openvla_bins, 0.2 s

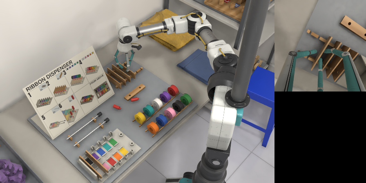R -66 -138 1988, 1 66 75, -70 54 -47, 30, tips 0 -21 200, 19 10 200, -19 11 200. Base. Camera 1449, 0 -66 -75

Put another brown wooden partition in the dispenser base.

128 128 128 128 128 128 32 128 131 130 124 126 128 132 125 128 128 128 128
